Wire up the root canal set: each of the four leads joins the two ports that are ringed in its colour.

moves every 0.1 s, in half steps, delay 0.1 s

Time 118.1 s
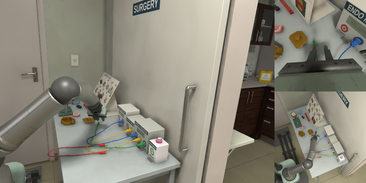C515 R446628535504574567600500494027e443551413

R486522523502490500500e527542515
R496516511502496500500e518526507
R498506502e506508501
hold
hold
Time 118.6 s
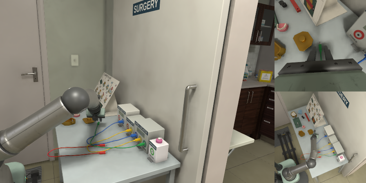C515 R443631540500574567600500501027e447557415

hold
R500506502
R499514506
R498520511
R498524513
R500522510
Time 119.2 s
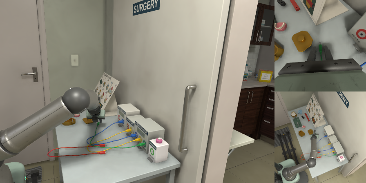C515 R443635541500574567600500501027e447558417

R499516506
hold
R500504500
R500500500
R500500500500500500473
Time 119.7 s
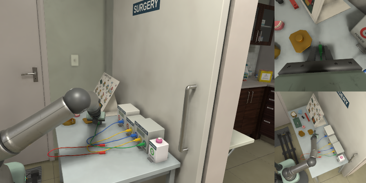C515 R443638542500574567600500501027e447559420

hold
hold
hold
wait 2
R505488493500502500500
R511472482500508500500
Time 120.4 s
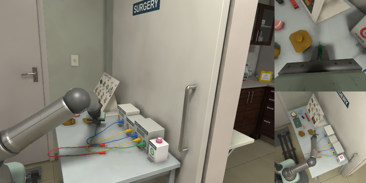C515 R443637542500574567600500500011e447558419

R516450467500514500500
R522432455500518500500
R529422444498522500500
R532422439498524500500
R539432434500524500500
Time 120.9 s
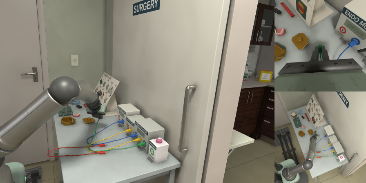C515 R450618529513574566598500481011e437543405

R548448426500524500500
R554468419500526500500
R560486414500526500500
R563496411500526500500
R565500411500526500500
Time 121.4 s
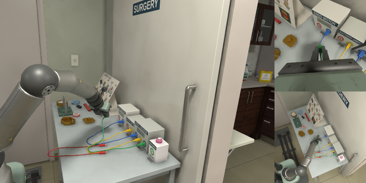C515 R463610508527574562592500460011e427535392

R563500411500526500500
R563502411498524500500
R563500409498524500500
R563500409500524500500
R563500411500524500500
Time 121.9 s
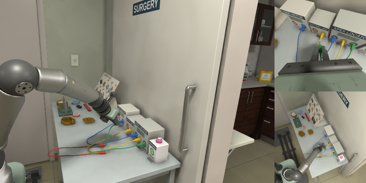C515 R483610480542574553578500437011e417530377

R563500411500526500500
R563500409500526500500
R563500409500524498500
R565502409500526500500
R560502414498526500500
